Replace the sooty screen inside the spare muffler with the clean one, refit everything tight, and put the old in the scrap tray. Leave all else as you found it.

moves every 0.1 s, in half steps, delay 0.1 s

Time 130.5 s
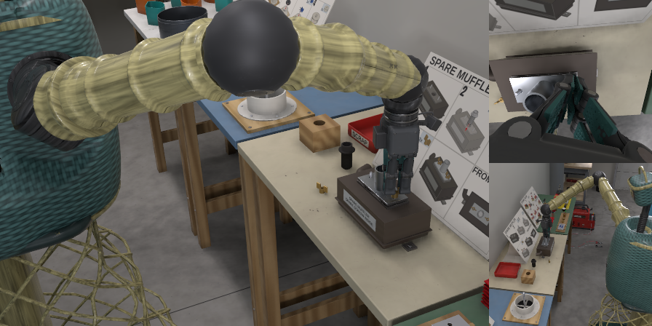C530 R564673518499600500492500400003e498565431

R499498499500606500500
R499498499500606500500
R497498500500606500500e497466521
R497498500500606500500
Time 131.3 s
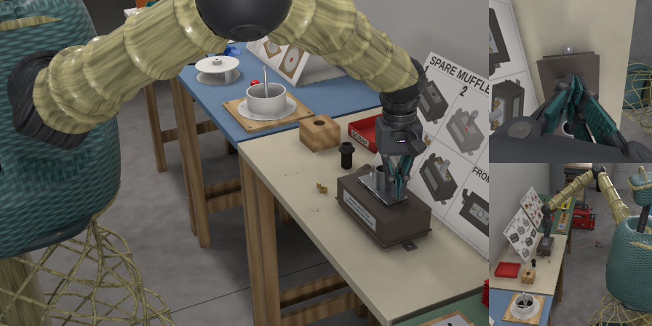C530 R563673517500600500401500510003e497550441

R496498501500610500500e496456547
R497498503500612500500
R497498503501612501511e497452559
R497498503500580500500
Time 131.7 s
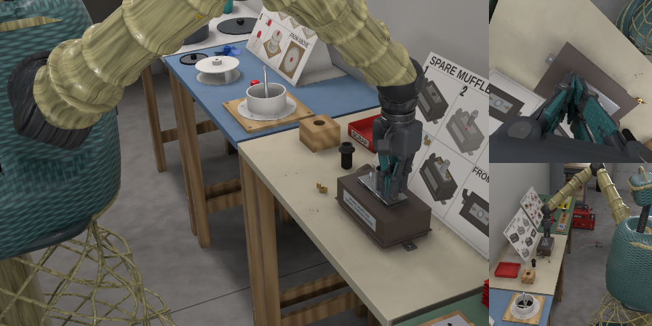C530 R563673517500600500440500580003e496541451

R499496501500534500500
R500498500500508500500
hold
hold
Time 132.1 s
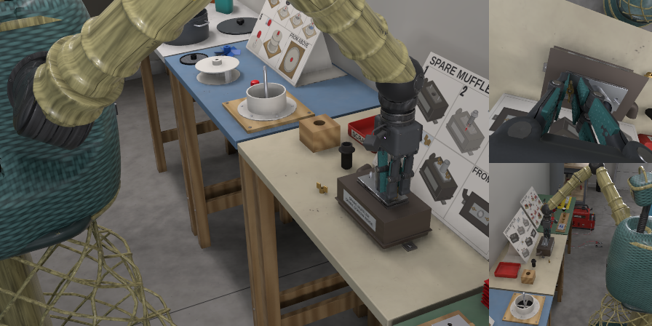C530 R563673517500600500463500593017e496536457

hold
hold
hold
R500482497500452500500e494518463
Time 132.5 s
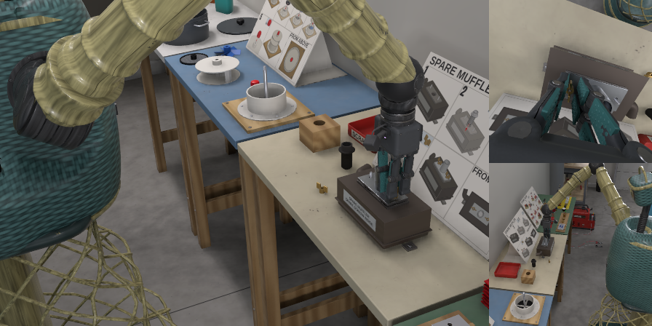C530 R563673518500600500463500593017e496536457

R502468496500404500500e488536430
R503474492500388500500e493548429
R506492495499390499500e503552444
R507504499499390499500e507552454
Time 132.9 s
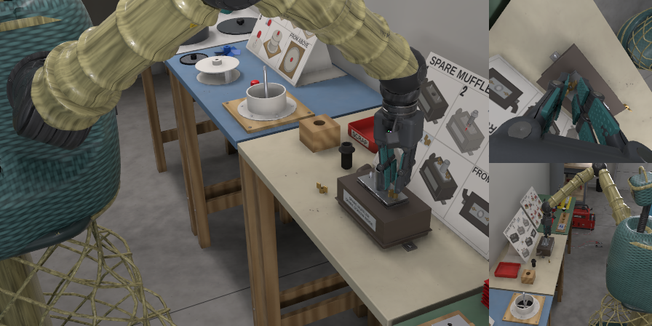C530 R563668516500600500414500551017e494542446

R503502500500392500500
R497500500499392501500e503544465
R497498500499390499500
R499502501500390500500e503540470
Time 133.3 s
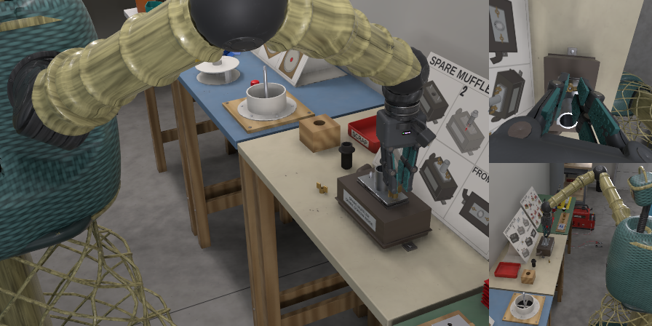C530 R564669516500600500404500473017e495552437

R500500503500394500500
R500500503500394500500e503534476
R498500504500394500500
R498500507500392500500e505530485
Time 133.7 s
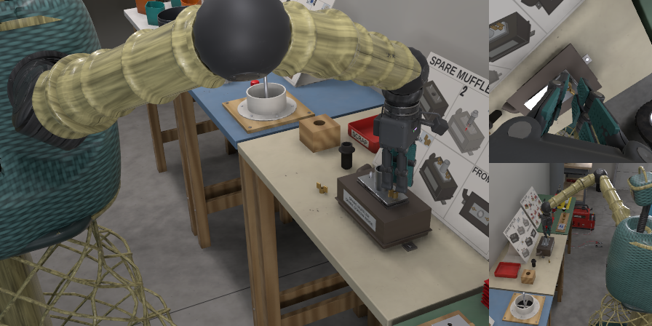C530 R564669516500600500453500412017e496560432

R499502511500392500500
R500508508500394500500e508528491
R500514506500418500500e507524493
R499520501500460500500e507516499
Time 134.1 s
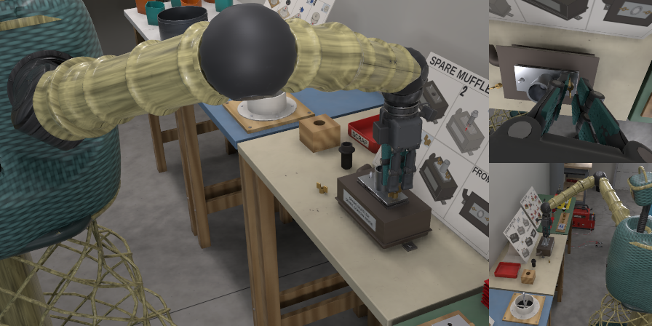C530 R564670518500600500528500404017e497565430

R499518501500514500483e503478519
R499510501500564500500e498454528
R499498501499594499500
R499498499500608500500
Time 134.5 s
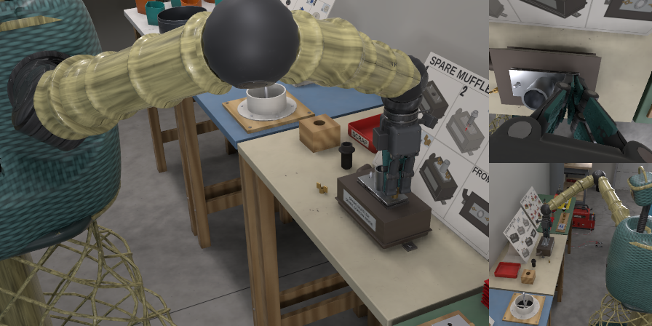C530 R564673518500600500508500400003e498562433

R499498499501612499500e496466522
R499498499500610500500
R497498500500610500500e497462530
R497498500500610500500
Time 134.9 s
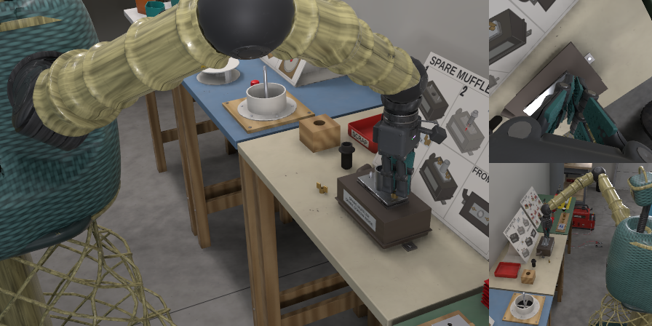C530 R564673517500600501433500426003e497555438

R497498500500610500500e496456538
R497498500499610501500
R496498501499612501500e497452548
R496498501500614500500
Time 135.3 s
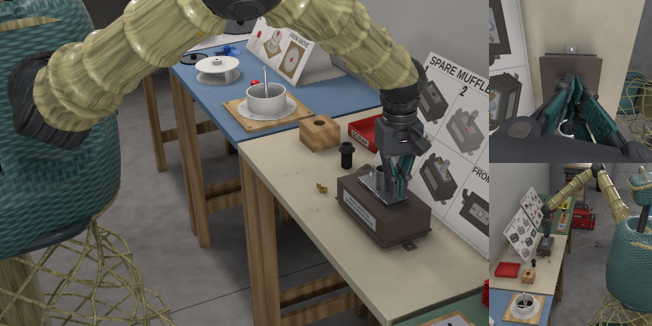C530 R564673517500600500400500499003e497545446

R496498501500616500500
R497498503500616500500e495448572
R496498504500618500500
R497498503500596500511
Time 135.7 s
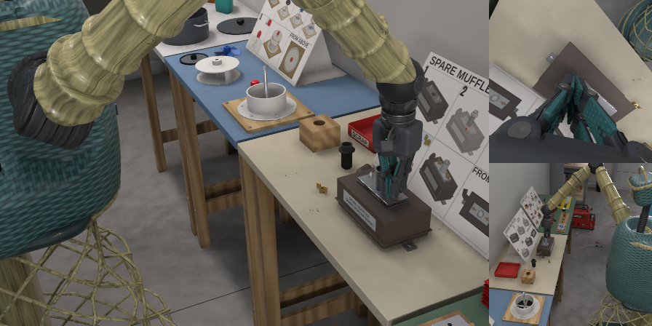C530 R563673517500600500434500575003e496534459

R497496503500550500500
R499496501500514500500
hold
hold
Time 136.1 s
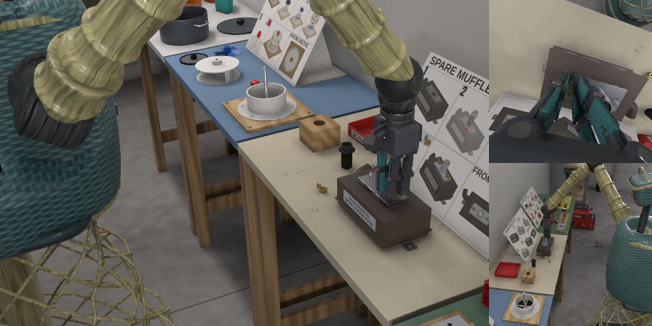C530 R563673518500600500463500593017e495529469

R500500503
hold
hold
hold
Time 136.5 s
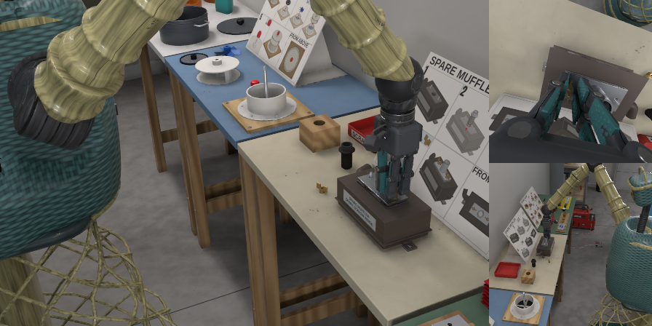C530 R563673518500600500462500593017e495529469

R500482497500450500500e494516454
R502466496500402500500e489534413
R505474490500384500500e494548409
R506496492499384499500e506556425
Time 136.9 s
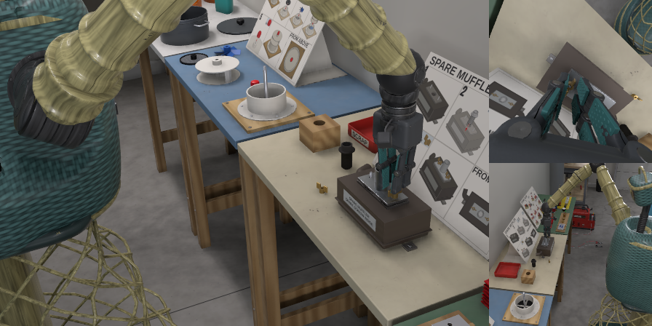C530 R563669517500600501425500566017e494532459

R507506499499386499500e509558435
R503502503499386501500
R499498501500386500500e504552451
R497498500500388500500
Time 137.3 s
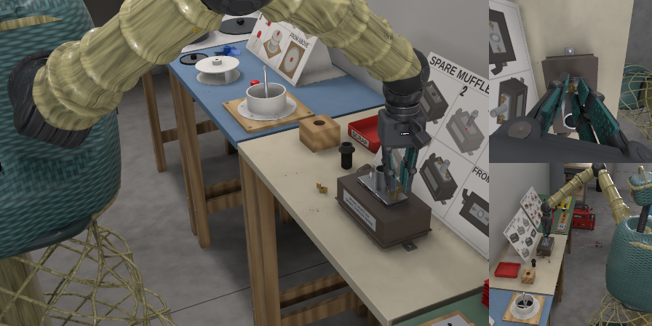C530 R564669517500600500401500487017e495543445

R497502500500390500500e504548459
R500500503500392500500
R498500504500392500500e503542470
R498500507500390500500
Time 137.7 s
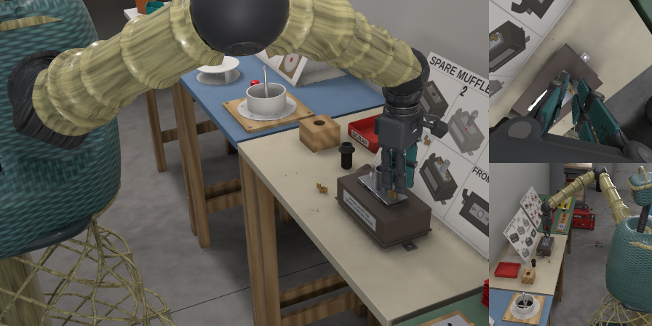C530 R564669516500600500442500419017e495553437

R500502508500390500500
R501506510500392500500e508534482
R500510508500398500500e508532485
R498518504501436499500e506522492
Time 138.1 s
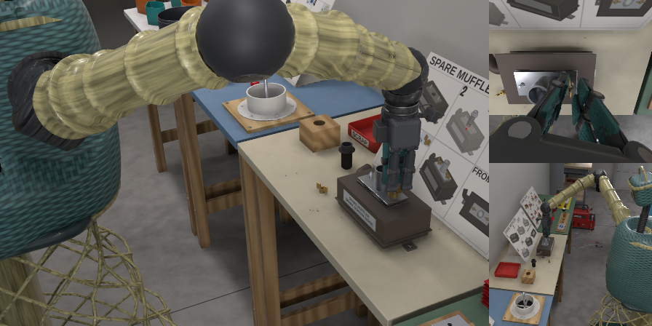C530 R564670518500600500519500402017e497561433

R499520501501484499483e506512500
R499514501500540500500e504496507
R500504500500582500500e501482513
R499500499500602500500
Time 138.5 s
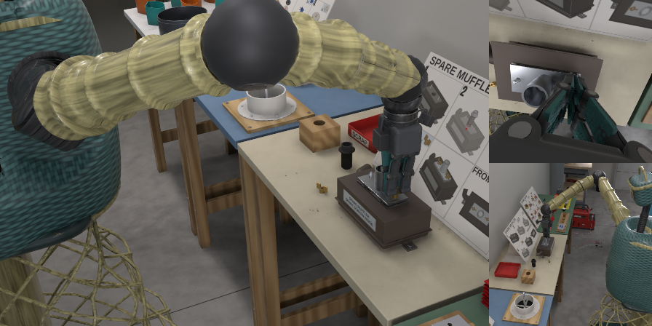C530 R564673518500600500517500401003e498563432

R499500499500606500500e497468521
R499500499500606500500
R499500499499608501500e499466525
R497500500499610501500
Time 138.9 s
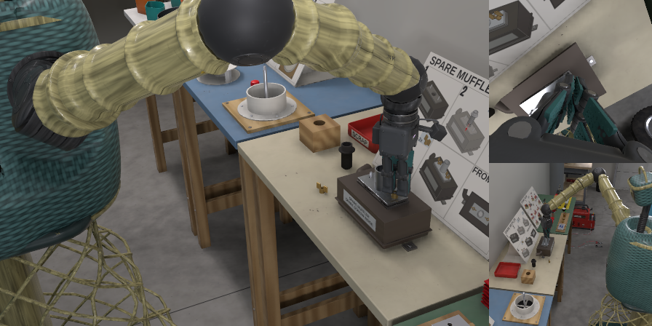C530 R564673518500600501442501418003e497556436

R497500500500610500500e497460532
R497500500500610500500
R497500500500610500500e496456541
R496500501501608501500
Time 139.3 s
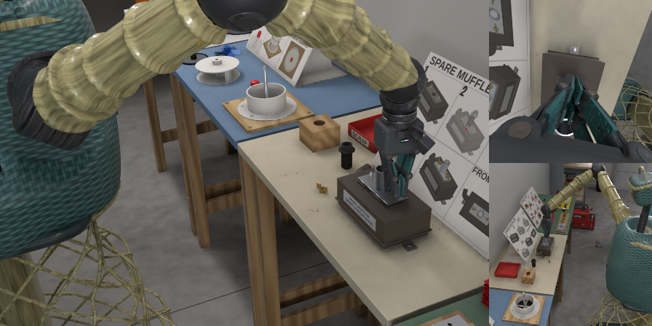C530 R564673517500600500401500486003e497548444

R496500501501610501500
R496500501500614500500e498450561
R497500503500616500500
R497500503500618500511
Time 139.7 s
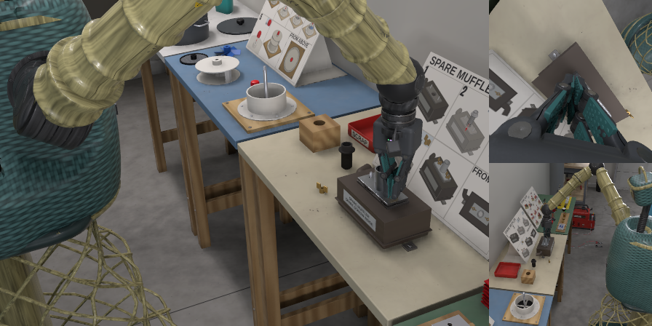C530 R563673517500600500423500564003e496538455

R497500503500584500500
R500498503500536500500
R500498500500508500500
hold
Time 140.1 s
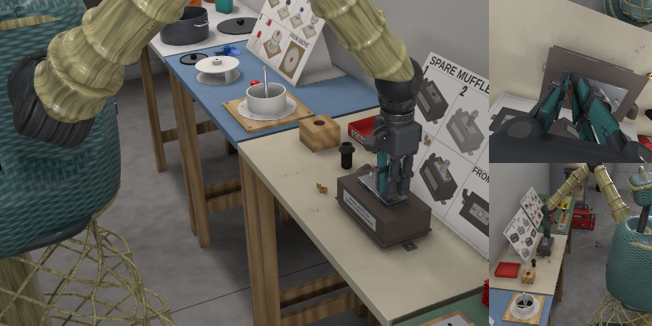C530 R563673518500600500463500593017e496530467

hold
hold
hold
R500482497500450500500e493520453
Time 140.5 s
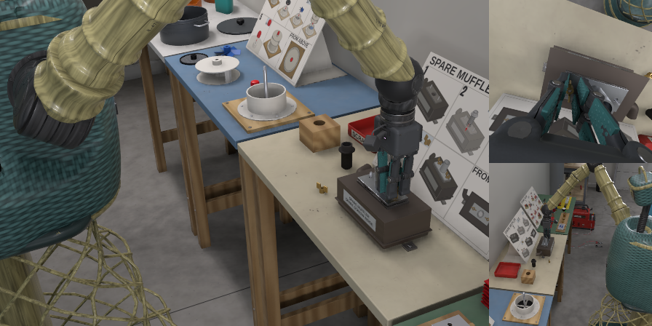C530 R563673518500600500463500593017e496530467

R502466496500400500500e488536414
R505474493500384500500e494550412
R507494493500384500500e505556428
R507506499499384501500e508560437
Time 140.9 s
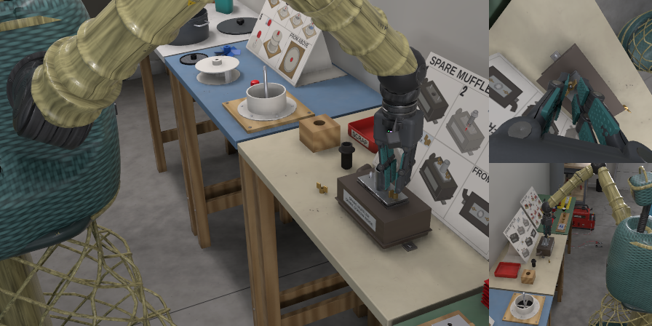C530 R563668516500600500413500549017e494536453

R503502500499386499500
R497500500500388500500e503548452
R496498501500390500500
R499502501500390500500e504546462
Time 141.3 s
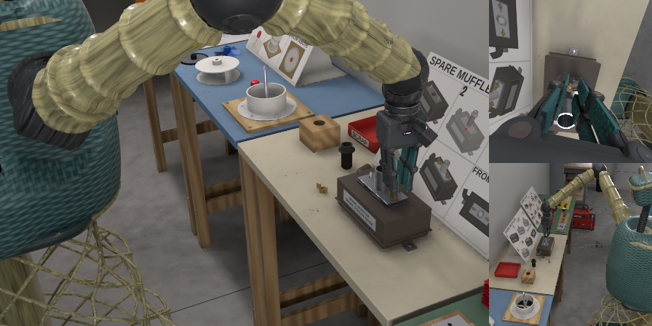C530 R564669516500600500406500467017e495547442

R501502501500390500500
R500500503500390500500e503540470
R498498507500392500500
R498500510500392500500e507536481
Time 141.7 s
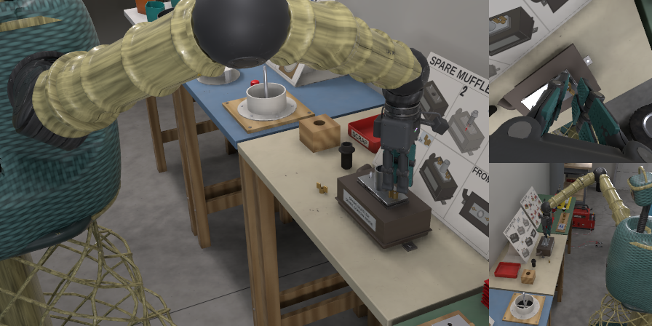C530 R564669516500600500460500408017e496556435

R499506511500390500500e508534485
R501512507500398500500e508530488
R498518504500436500500
R499520501501484499483
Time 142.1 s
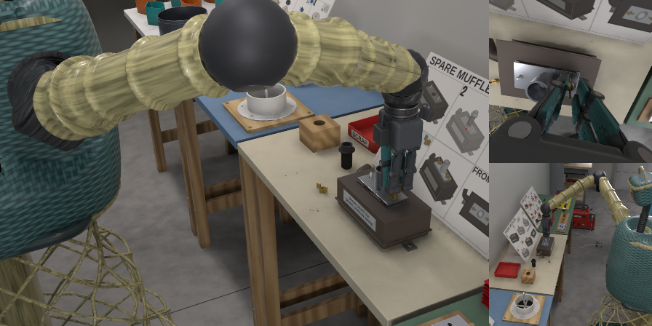C530 R564671518500600500533500406017e497563432

R499514501500540500500
R499504499500582500500e501482513
R500498500500602500500
R499498499500606500500
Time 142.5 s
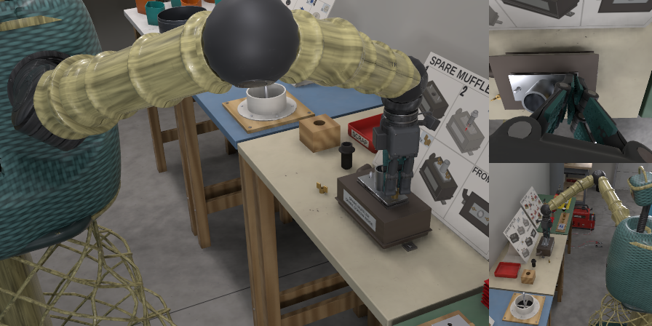C530 R564673518499600500498500400003e498562433

R499498499500606500500e496472517
R499498499500608500500
R499498499500608500500
R497498500500610500500e497458532
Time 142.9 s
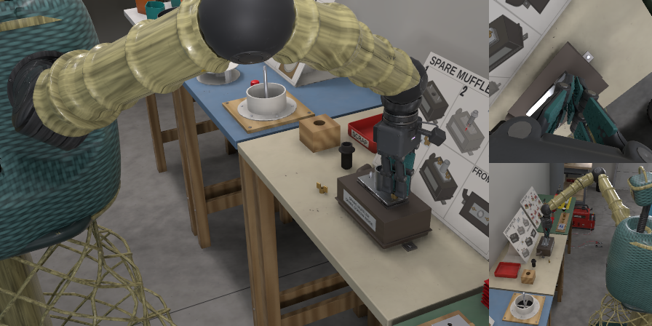C530 R564674517500600501427500432003e497556437

R497498500499610501500
R497498500500610500500e498458540
R496498501500610500500
R496498501500612500500e496452552
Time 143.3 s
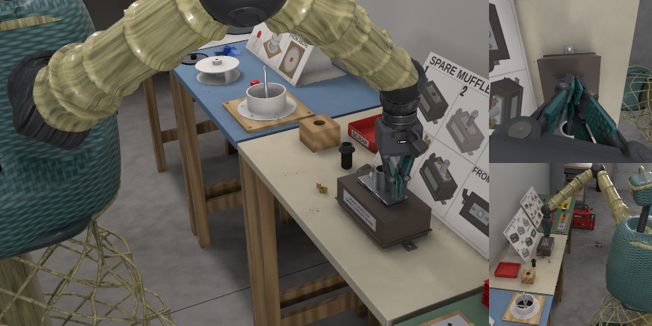C530 R564674517500600500400500507003e497547445

R496498501500612500500
R497498503500616500500e496448565
R497498503500618500511
R497496503500584500500
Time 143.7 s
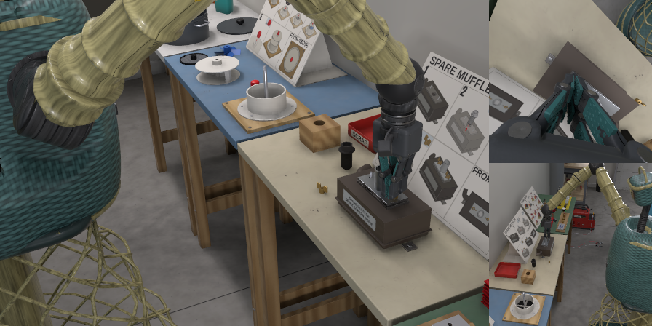C530 R563674517500600500439500579003e496536457

R499496501500536500500
hold
hold
hold
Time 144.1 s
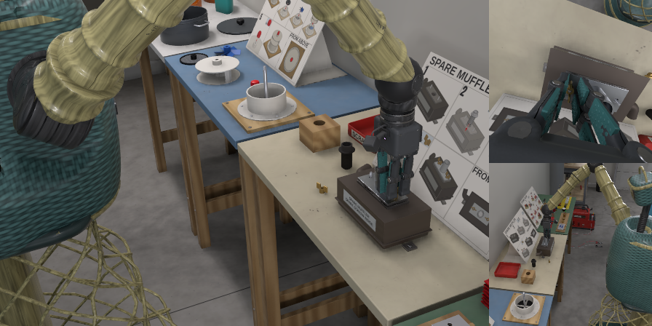C530 R563673517500600500463500593017e496531465

hold
hold
R499500501
hold
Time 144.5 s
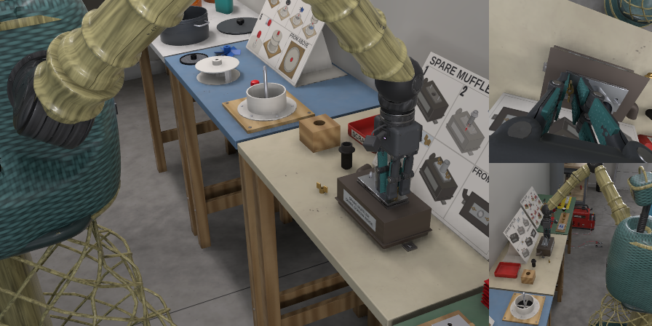C530 R563673518500600500462500593017e496531464

R500488500500466500500
R500470497500420500500e488528433
R503470492500394500500e490544417
R506488492500386500500e500556425
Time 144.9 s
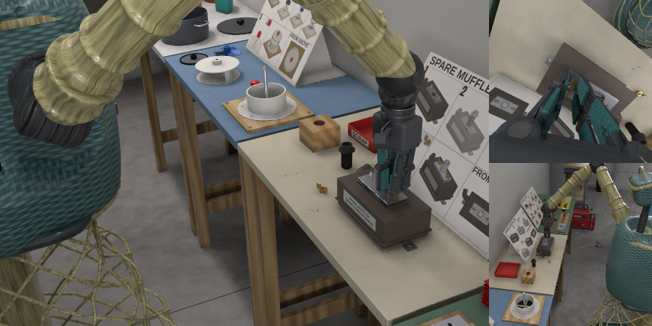C530 R563669517500600500431500572017e494533458

R507502496497386500500e508558437
R504504502497388500500e507554448
R500500503500390500500
R497500500500392500500
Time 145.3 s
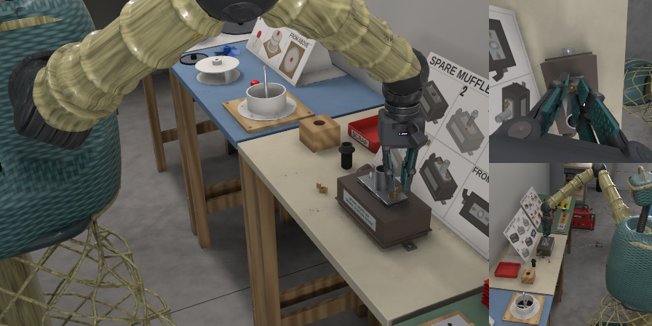C530 R564669517500600500400500496017e495545444

R499500499500392500500e502544460
R499500501500390500500
R500500503500390500500e503540470
R500500506500390500500
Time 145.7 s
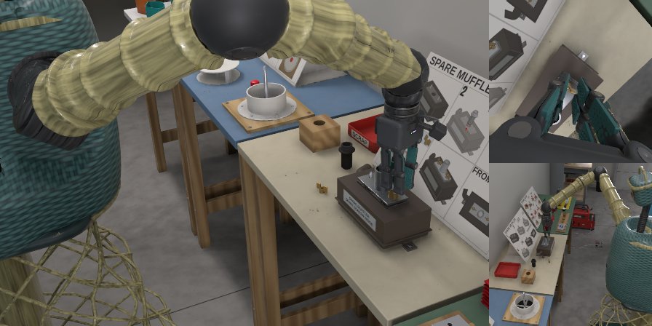C530 R564669516500600500434500425017e495554436

R500500508500390500500e507534481
R498502510500392500500
R498508507500392500500e506532486
R498514507500414500500e508528491
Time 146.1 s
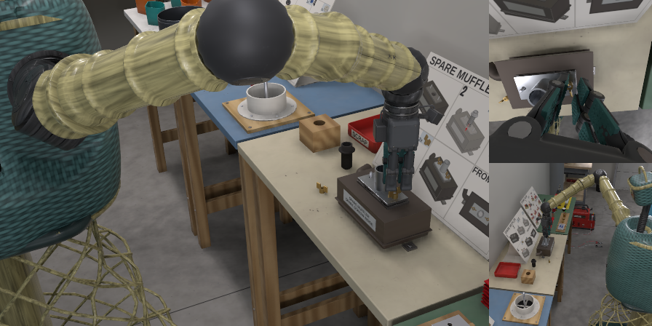C530 R564670518500600500509500400017e497561432

R500520503500458500500
R499518501500512500483
R500510500500564500500
R499500499501596499500e498478513
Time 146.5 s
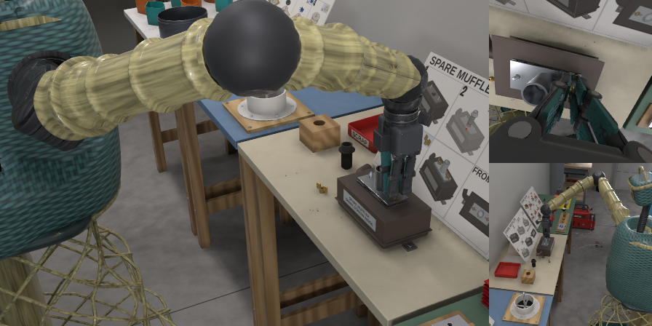C530 R564673518499600500526500403004e498565432

R499498499501606499500e497480511
R499498499500606500500
R499498499500606500500e497466524
R499498499499608501500e497464524
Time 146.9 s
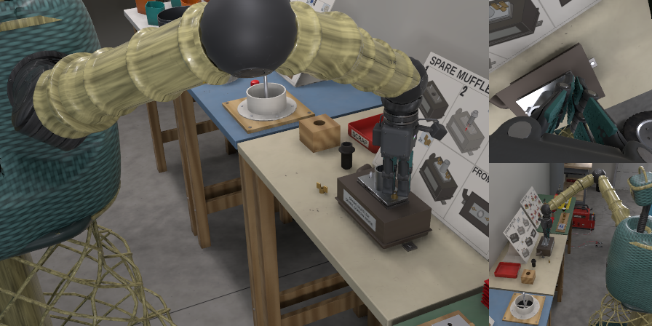C530 R564674518500600501451501413003e498559434

R497498500499610501500
R497498500500610500500e497460532
R497498500500610500500
R497498500500610500500e496458538
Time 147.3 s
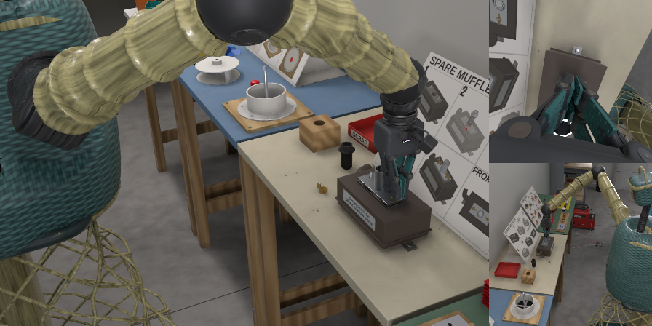C530 R564674517500600500403500476003e497551441

R496498501500610500500
R496498501500612500500e497452551
R497498503500614500500
R497498503501618501500
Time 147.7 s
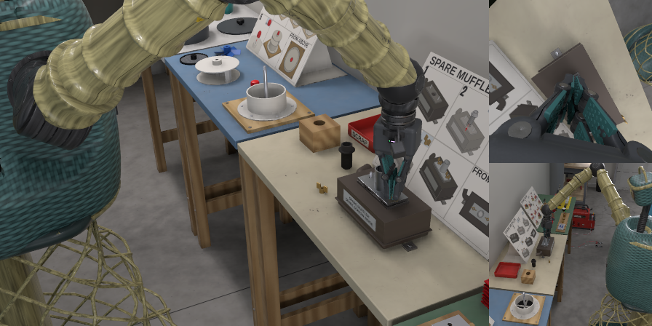C530 R563674517500600500417500555003e497541450

R497498503500606500511e495454563
R497498503500562500500
hold
hold
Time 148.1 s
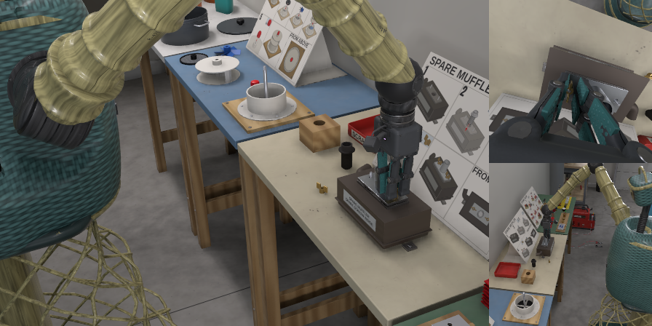C530 R563674518500600500463500593017e496533462

hold
hold
hold
hold
